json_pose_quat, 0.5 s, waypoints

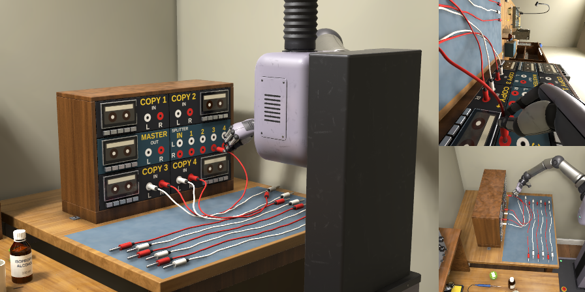R 577 -318 949, 68 16 -71, 0 98 21, 0, tips 13 32 105, 14 46 106, 5 37 56, -8 34 51. Base. Camera -802 1023 1334, 71 -68 -19, -69 -73 0
{"arm": {"position": [0.577, -0.318, 0.949], "rotation": [0.365, 0.037, 0.925, 0.099], "gripper": 0.000, "thumb": [0.013, 0.032, 0.105], "index": [0.014, 0.046, 0.106], "middle": [0.005, 0.037, 0.056], "ring": [-0.008, 0.034, 0.051]}, "base": [0.000, 0.000, 0.000]}

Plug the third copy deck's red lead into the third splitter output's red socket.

{"arm": {"position": [0.580, -0.319, 0.951], "thumb": [0.014, 0.045, 0.101], "index": [0.016, 0.034, 0.102], "middle": [0.005, 0.038, 0.054], "ring": [-0.008, 0.035, 0.048]}, "base": [0.000, 0.000, 0.001]}
